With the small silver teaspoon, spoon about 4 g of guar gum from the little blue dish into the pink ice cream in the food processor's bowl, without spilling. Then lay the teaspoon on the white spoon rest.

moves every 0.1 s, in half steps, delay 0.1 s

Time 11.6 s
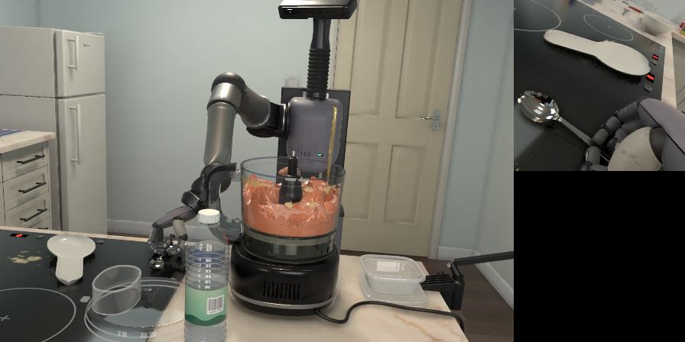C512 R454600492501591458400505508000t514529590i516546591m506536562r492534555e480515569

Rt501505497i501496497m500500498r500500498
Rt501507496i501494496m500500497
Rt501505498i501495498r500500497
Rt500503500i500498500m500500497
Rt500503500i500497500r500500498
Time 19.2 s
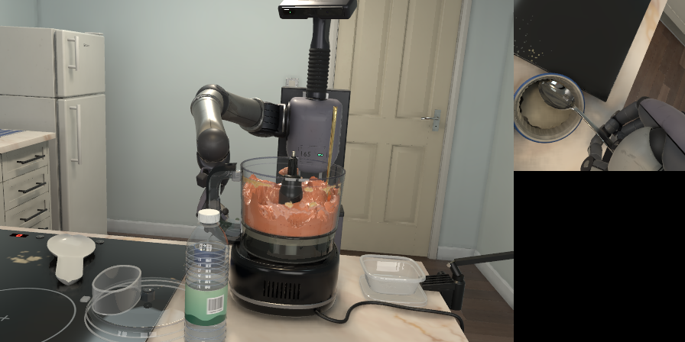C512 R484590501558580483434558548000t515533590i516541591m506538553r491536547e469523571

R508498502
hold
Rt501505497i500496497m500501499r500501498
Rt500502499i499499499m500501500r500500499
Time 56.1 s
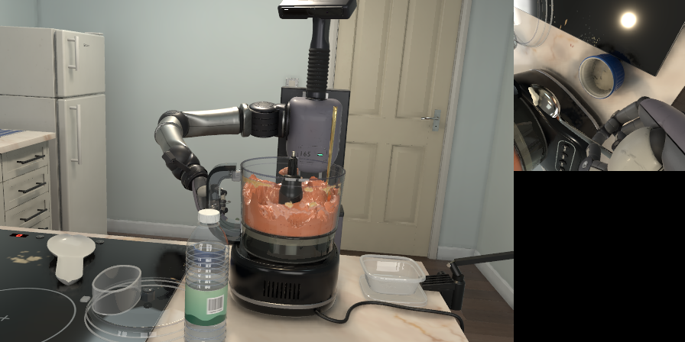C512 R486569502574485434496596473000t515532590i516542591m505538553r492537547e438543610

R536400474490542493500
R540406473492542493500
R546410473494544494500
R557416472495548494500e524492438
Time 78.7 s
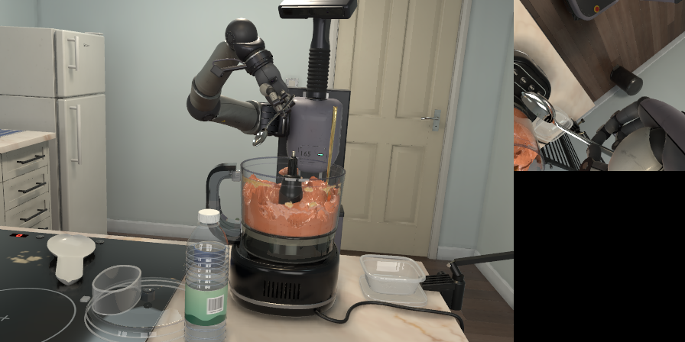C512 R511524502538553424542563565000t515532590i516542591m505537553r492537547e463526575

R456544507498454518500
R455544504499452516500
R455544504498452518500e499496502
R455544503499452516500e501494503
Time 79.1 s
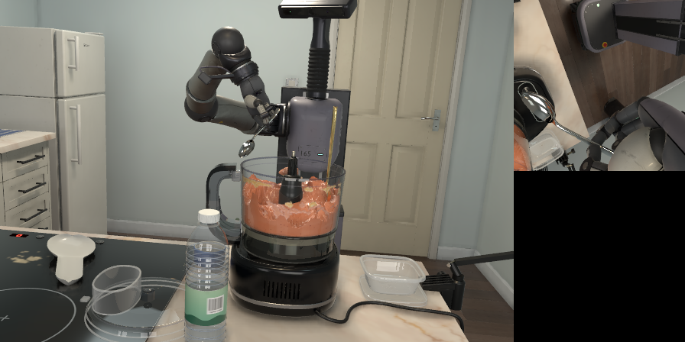C512 R504531503552556436517566573000t515532590i516542591m505537553r492537547e462526575

R455544503498454518500e504488501
R455542503496454518500e503484503
R457544503496452518500e506482502
R455542504496452518500e506480502
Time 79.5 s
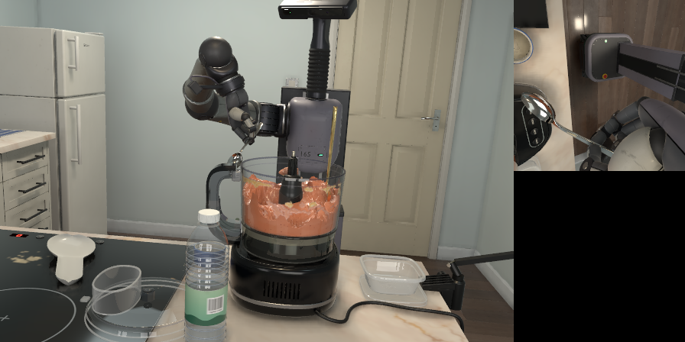C512 R496539504562561451491568573000t515532590i516542591m505537553r492537547e463524576

R455542504497452516500e507482498
R455544503498452518500e511488497
R457544503498452518500e512488495
R460544502496452518500e513492492
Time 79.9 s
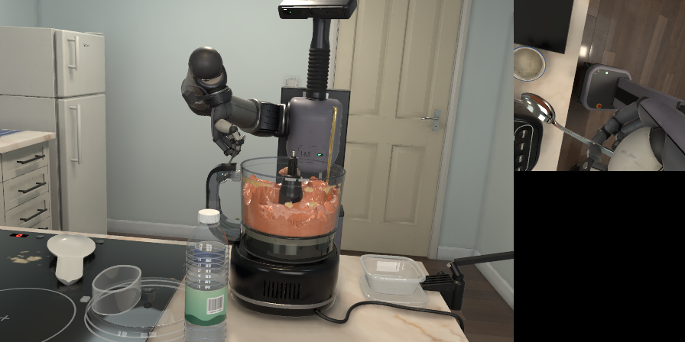C512 R489547505567567468465567566000t515532590i516542591m505537553r492537547e464521575

R462544501497452516500
R465546497497452516500
R468548496497454516500
R473550493497452516500
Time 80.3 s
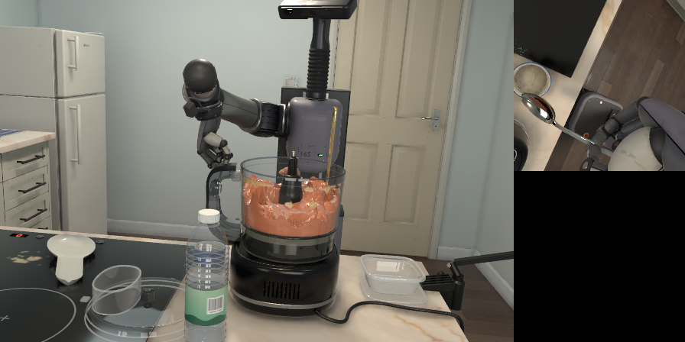C512 R483555505567573485443563552000t515532590i516542591m505537553r492537547e467522573

R475550492498452514500
R475550492498452514500
R475550492498452514500
R475550492497452516500
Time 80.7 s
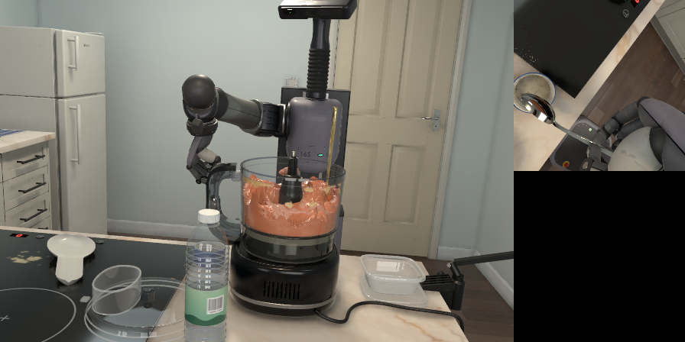C512 R478564504563577502427559534000t515532590i516542591m505537553r492537547e470525571

R477550493497452516500
R477548493498454514500
R479544493498456514500
R483538495498462512500
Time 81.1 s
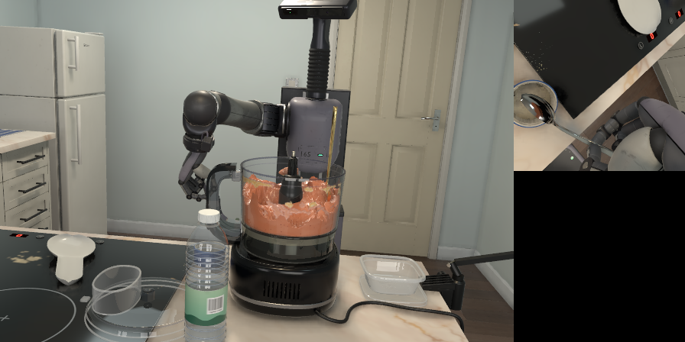C512 R473572503554582517416553512000t515532590i516542591m505537553r492537547e471527569

R490526497498474508500
hold
hold
hold
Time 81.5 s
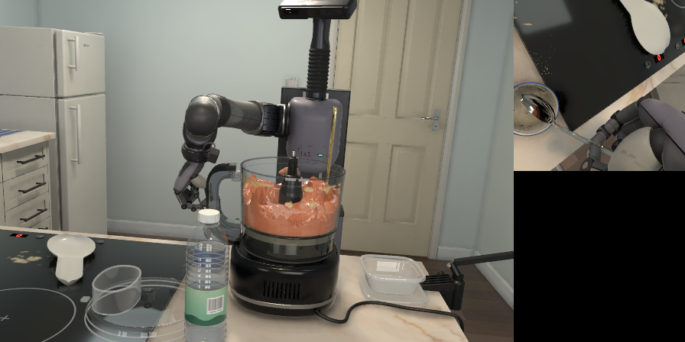C512 R472576502549584522414550502000t515532590i516542591m505537553r492537547e471529569

hold
R502512501501502503500
R503526499503502505500
R503540499505502506500
R503546499504502508500
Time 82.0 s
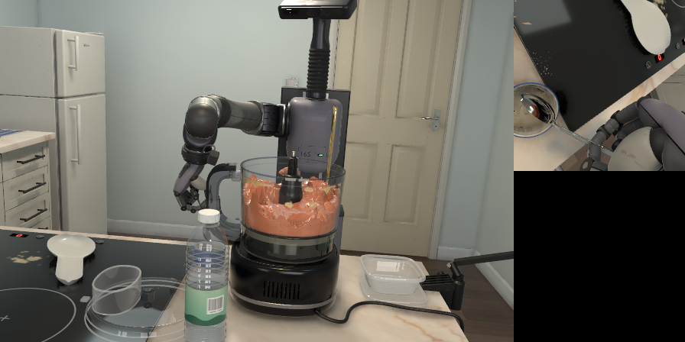C512 R472578502548585522413549503000t515532590i516542591m505537553r492537547e472530568

R503544499501502504500
R502540501
R503532499496494501500
R501524498494486498500
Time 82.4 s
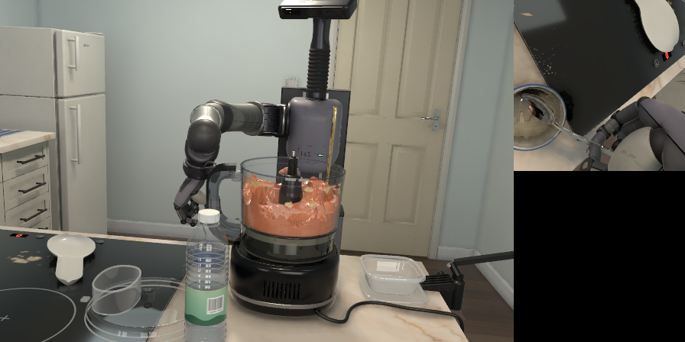C512 R472586502547585523412547504000t515532590i516542591m505537553r492537547e473533567

R497516495493474496500
R494510494493464496500
R492504491494456494500
R492502491495450494500
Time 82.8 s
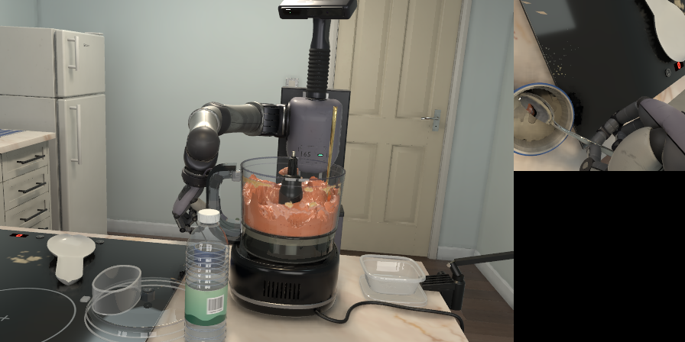C512 R471589501545585527413549489000t515532590i516542591m505537553r492537547e471534568

R493500489497450495500
R492500491499450497500
R492500491499450497500
R492500491499450497500
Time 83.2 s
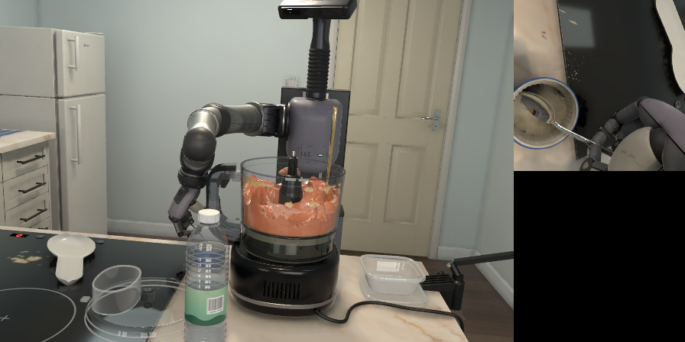C512 R469589499538585537421551465000t515532590i516542591m505537553r492537547e472535568

R492500491499454497500
R494500494501458498500
R497500497501468498500
R499500502499478496500
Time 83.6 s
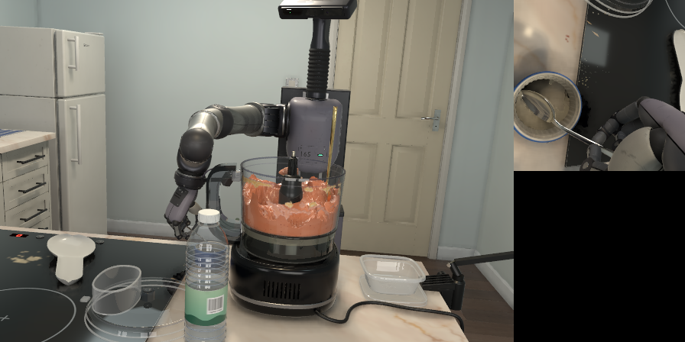C512 R467590498528584546434552446000t515532590i516542591m505537553r492537547e474536567

R501502504501488492500
R501502509502494488500
R503502511500504485500
R504500514502514482500
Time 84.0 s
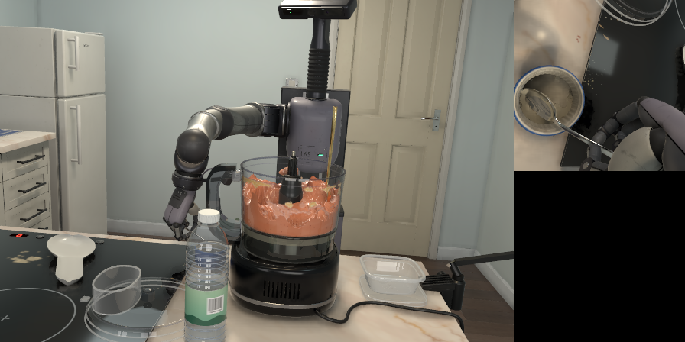C512 R467590499529583549441555441000t515532590i516542591m505537553r492537547e473537567

R505500516503526478500
R505500518506534475500
R507500519508538475500
R509500519508540475500
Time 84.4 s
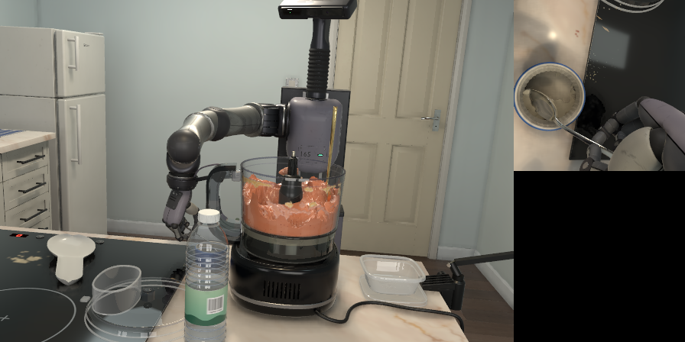C512 R468590501545577545441564451000t515532590i516542591m505537553r492537547e470538568

R509500519508542473500
R511500518507542473500
R511500518507542473500
R514498517504542474500
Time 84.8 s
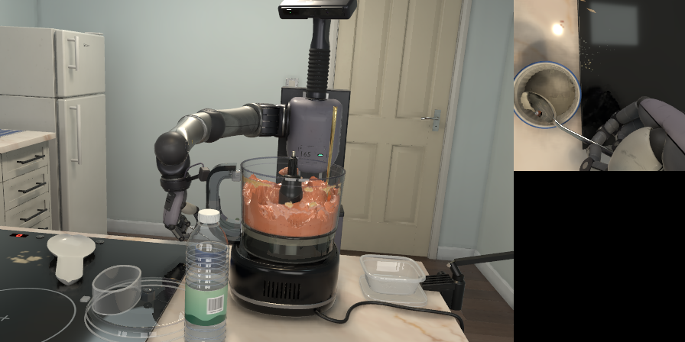C512 R470590503566567535441574468000t515532590i516542591m505537553r492537547e465539571

R514496517502542473500
R514494515500542473500
R514494515496542473500
R515494513494542473500
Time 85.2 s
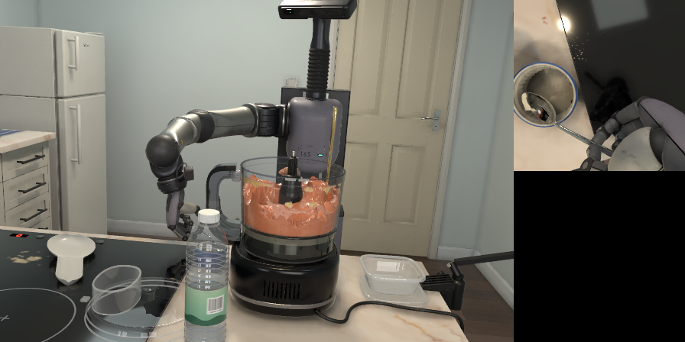C512 R472590505581555518447583483000t515532590i516542591m505537553r492537547e457541578

R515492511489542474500
R516488509488540473500
R516484509487540475500
R517480507485540474500
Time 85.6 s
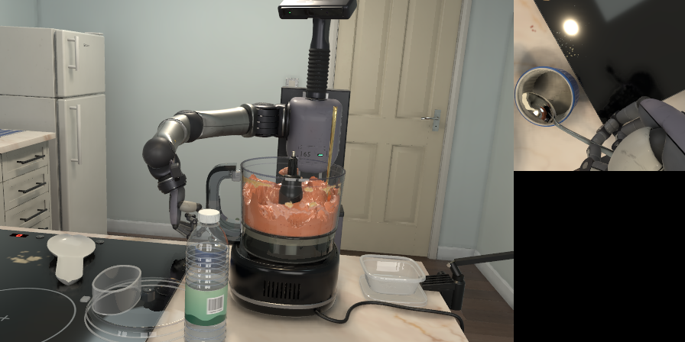C512 R475589506590543495457590489000t515532590i516542591m505537553r492537547e448542588

R515480507485538474500
R513482506486534477500
R509486505490522484500
R507492504494512492500
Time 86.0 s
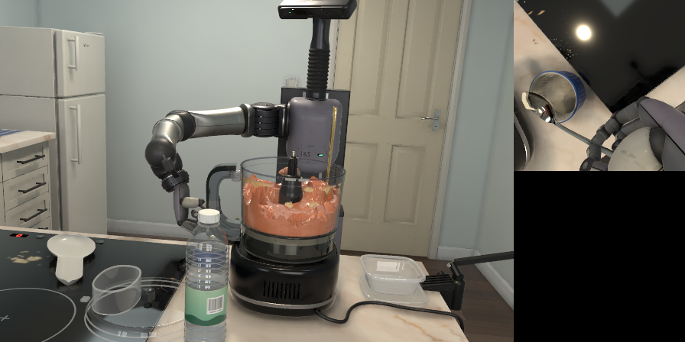C512 R477585506592529473467594490000t515532590i516542591m505537553r492537547e443543597

hold
hold
R502498501
hold
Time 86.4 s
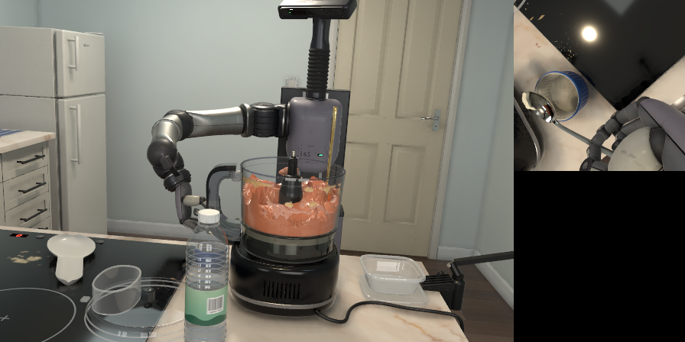C512 R477585506592526470469595489000t515532590i516542591m505537553r492537547e442543598

hold
hold
R501500498
hold
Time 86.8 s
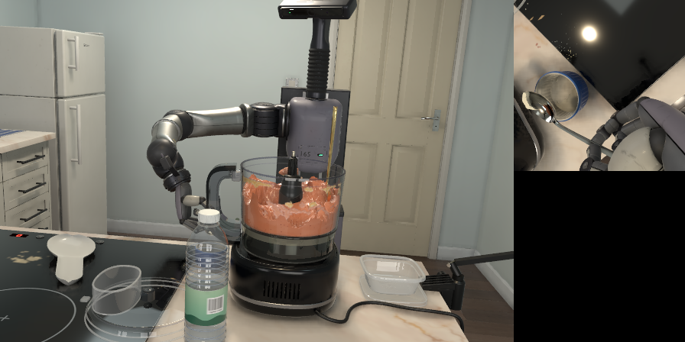C512 R477585506592526470469595489000t515532590i516542591m505537553r492537547e443543598

hold
hold
hold
hold
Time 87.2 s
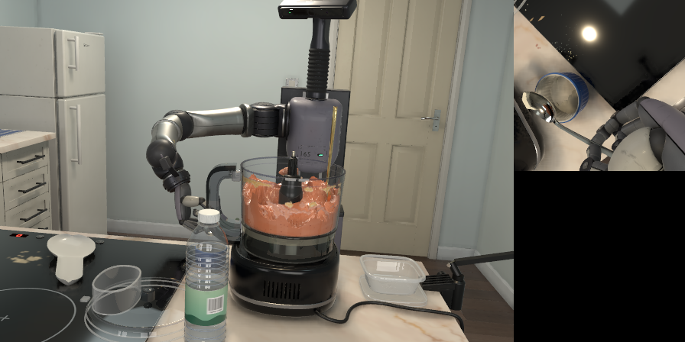C512 R477585506592526470469595489000t515532590i516542591m505537553r492537547e443543598

hold
R510490501497510491500
R519482500492522479500
R525476500488530471500
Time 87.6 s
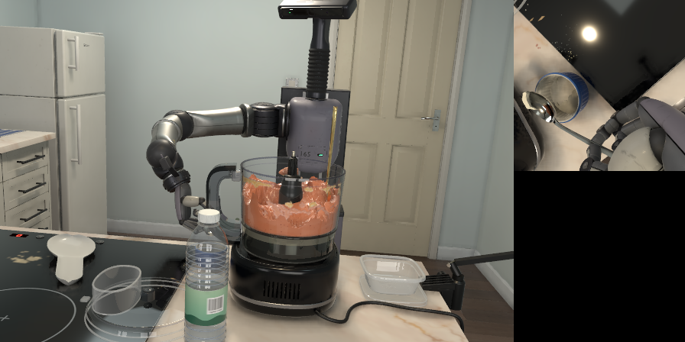C512 R478584505591524467471595489000t515532590i516542591m505537553r492537547e442544599

R527472500487534467500
R530470499487534467500
R530468497487534467500
R532460493488536471500
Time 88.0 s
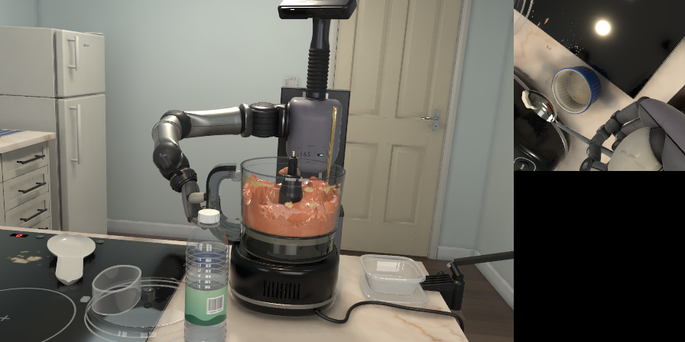C512 R482579504586505450487598487000t515532590i516542591m505537553r492537547e439544605

R533450489488538473500
R535432484488540479500
R536418480488542484500
R535404475489544488500
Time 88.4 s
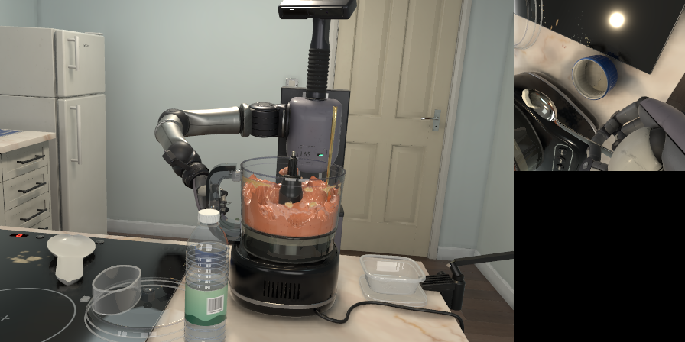C512 R486570502573489432497598482000t515532590i516542591m505537553r492537547e438542609

R538396472491546489500e505462483
R544396472492546491500e508470473
R551402472494548492500e515476459
R557414472495550494500e525478441
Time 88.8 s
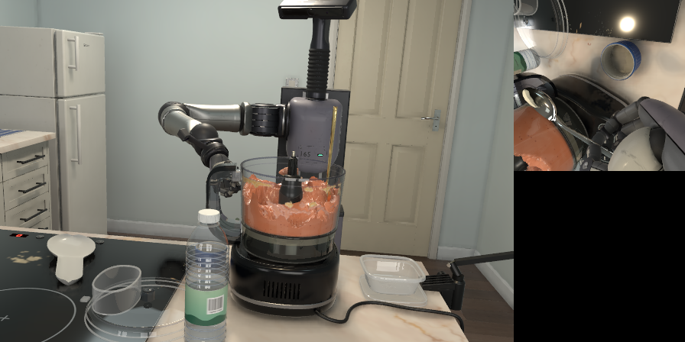C512 R492554497553483417497597478000t515532590i516542591m505537553r492537547e440537605

R563426474497552497500
R573438475497552497500
R578448479499552497500
R583454478499550497500
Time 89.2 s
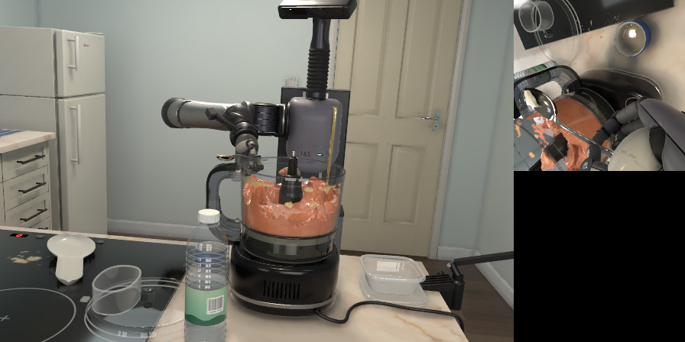C512 R502543492528481406493597478000t515532590i516542591m505537553r492537547e446533592

R584458478501550496500
R587460477503550497500
R588460475506550495500
R584458466509544492500
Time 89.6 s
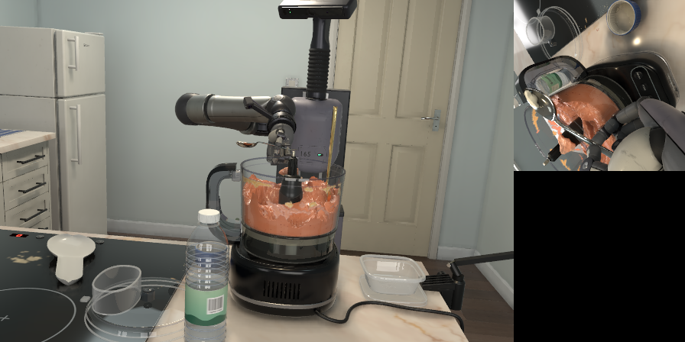C512 R514536488501481402489598481000t515532590i516542591m505537553r492537547e462527575

R579458456515538486500
R564462443522526478500
R549466438526516471500
R531472443526508464500
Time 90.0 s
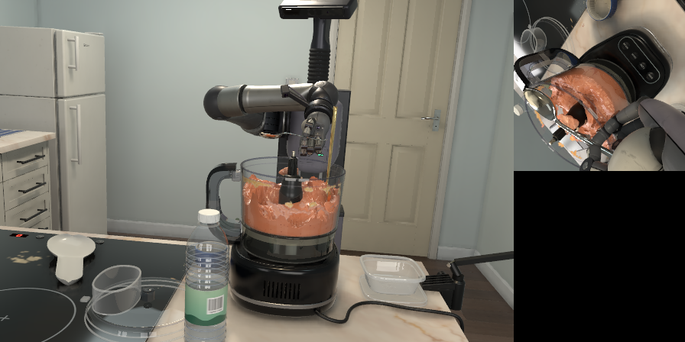C512 R525530480479491403494600492000t515532590i516542591m505537553r492537547e482522565

R517476453523502459500
R506478466518500455500
R500478479514498454500
R497480491511498453500
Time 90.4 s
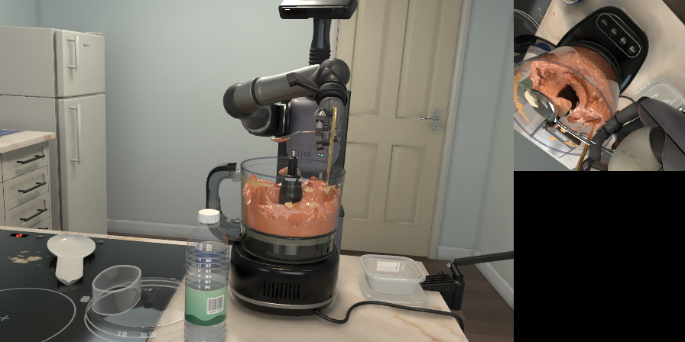C512 R528527472477510403517598506000t515532590i516542591m505537553r492537547e489521563

R493480496509498452500
R490480499509500452500
R490480499509500452500
R489482501508500454500e485516500
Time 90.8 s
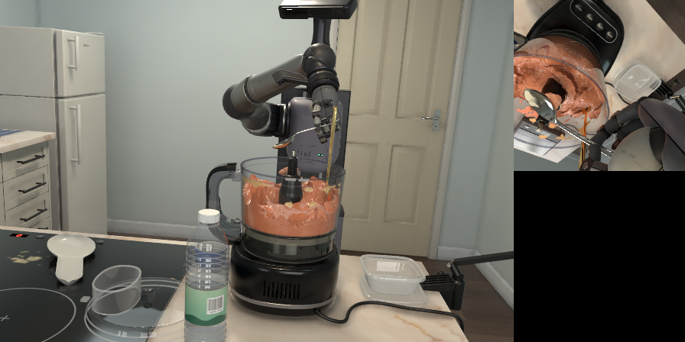C512 R527524471482521404543589512000t515532590i516542591m505537553r492537547e487522564

R487482500506500454500
R485484500506502454500
R482484498507504452500
R478486497507504452500
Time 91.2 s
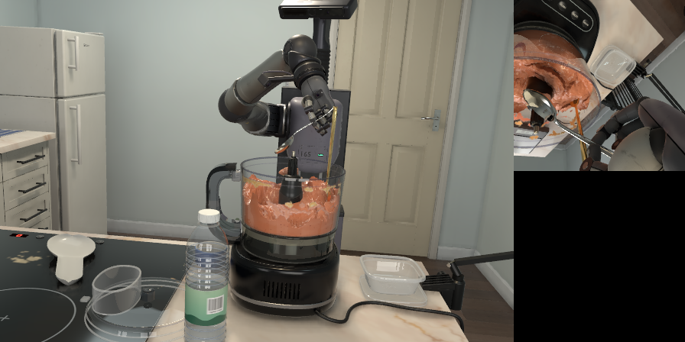C512 R525522471488529405565574515000t515532590i516542591m505537553r492537547e484525564

R475488498505504451500
R473490498505504451500
R473490498507504452500
R474490496506504454500
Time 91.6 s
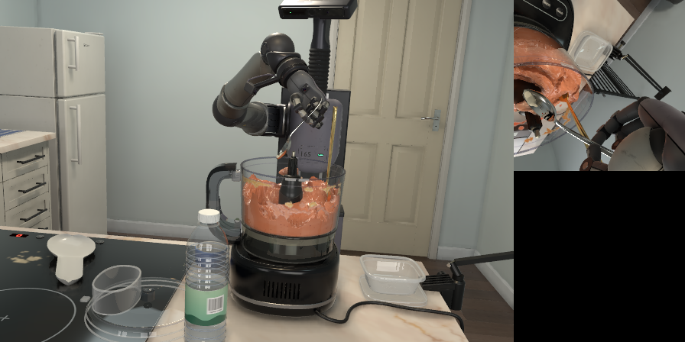C512 R521521470495535407583553516000t515532590i516542591m505537553r492537547e480528565

R474488496506504454500e476512509
R473490498506506454500e469506513
R471490497505506451500e467506513
R471490497505506451500
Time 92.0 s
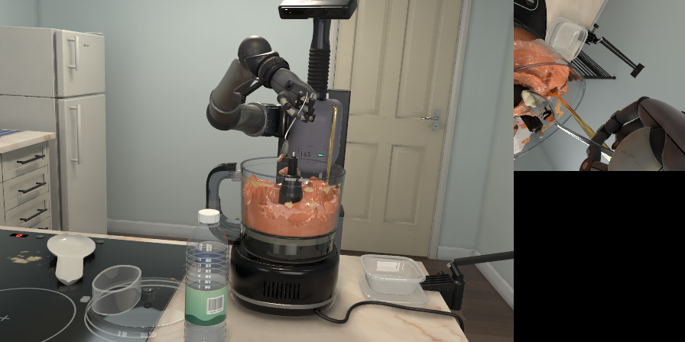C512 R516520469503539408595528515000t515532590i516542591m505537553r492537547e476529566

R473492498506504454500
R484492499504502468500
hold
hold
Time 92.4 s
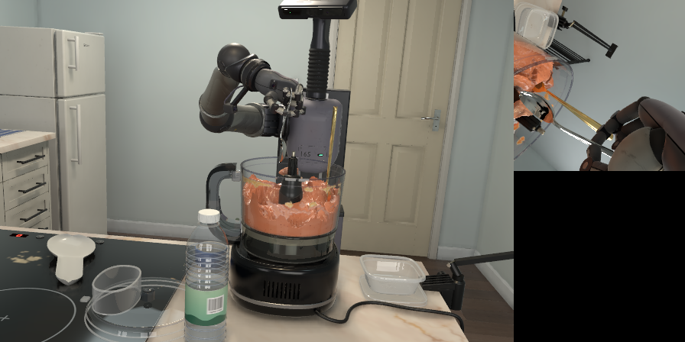C512 R512519468510541409599505513000t515532590i516542591m505537553r492537547e473532567

hold
hold
hold
hold
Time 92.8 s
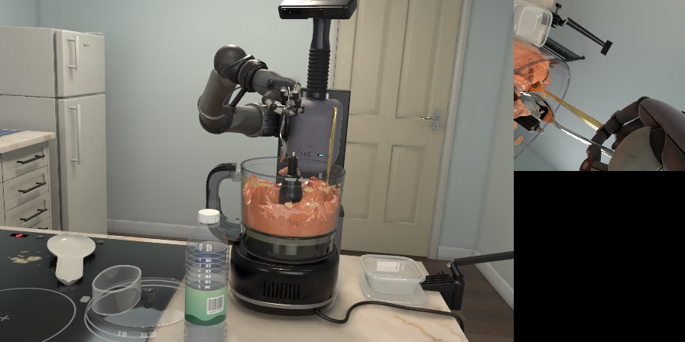C512 R512519468511541409599503513000t515532590i516542591m505537553r492537547e473532567

hold
R505496504
hold
hold
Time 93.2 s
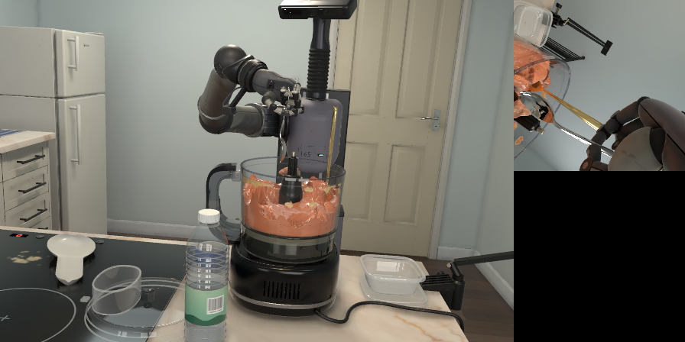C512 R512519468511541409599504513000t515532590i516542591m505537553r492537547e473532567

R503498503
hold
hold
hold
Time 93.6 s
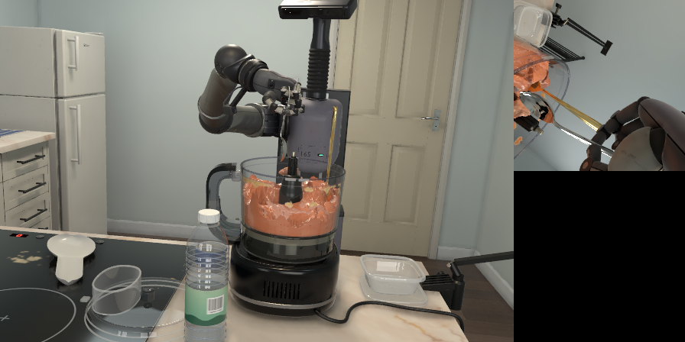C512 R512518469511541409599504513000t515532590i516542591m505537553r492537547e473532568

R508490515500494515500
R514482530502486528500
R518474543500478540500
R520476550501474542500
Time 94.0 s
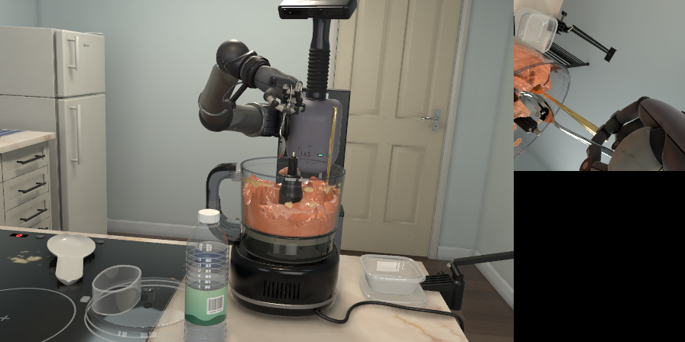C512 R514517472511542410597515519000t515532590i516542591m505537553r492537547e473529568

R516482555501472542500
R512490561502470540500
R505500569501466538500
R501508576499464535500
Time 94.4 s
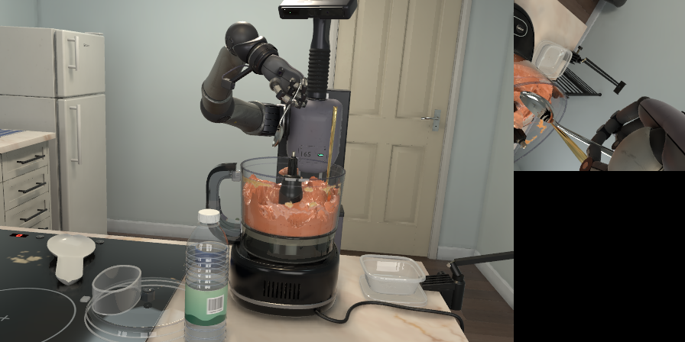C512 R516515481516545412586537534000t515532590i516542591m505537553r492537547e472525569

R499516582499462535500
R497520583500462534500
R494524578500462532500
R490524570500460532500
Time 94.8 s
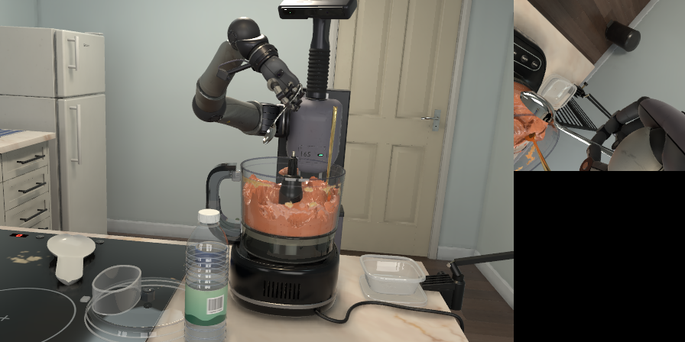C512 R515518494525548416569552551000t515532590i516542591m505537553r492537547e466525573

R483528555499458529500
R477532541498456525500
R469538524499454523500
R464540514498454520500e489500509
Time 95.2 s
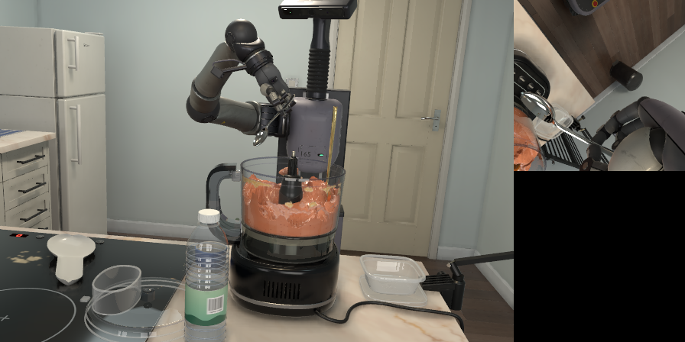C512 R511523502537552423546562564000t515532590i516542591m505537553r492537547e463527575

R462542507498452518500e494496505
R460540506498454518500
R460542506498452518500e499494502
R461542504498454518500e502494501
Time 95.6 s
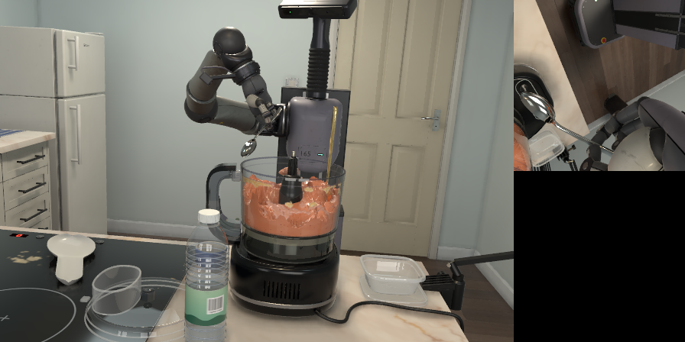C512 R505531503551556434521566572000t515532590i516542591m505537553r492537547e462526575

R460542502498452518500e504492501
R460540502498454520500e506488500
R461540504498452520500e506482500
R461542504496454520500e504480501
